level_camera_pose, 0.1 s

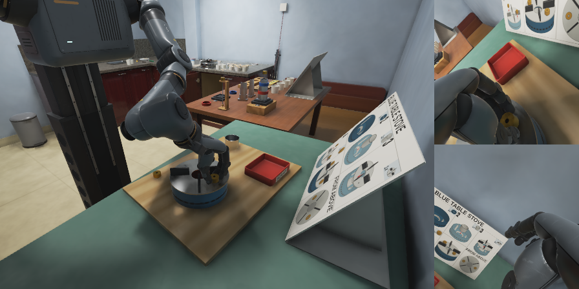R 70 -133 502, 0 100 0, 83 0 -56, 96, tips 17 -13 122, 29 106 124, 6 107 125, -18 107 121. L -11 338 453, 0 100 1, -72 0 -69, 16, tips 16 -31 123, 25 -64 124, 6 -62 124, -14 -42 57. Camera 424, 0 47 88, 100 1 0
R518467375500600500583500444096t500500500i500500500m500500500r500500500 L497584363500600501428500431016t500500500i500500500m500500500r500500500

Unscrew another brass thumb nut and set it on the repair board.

R517467376500600500583500444096 L497584363500600501430500429016t500501500i500499500m500499500
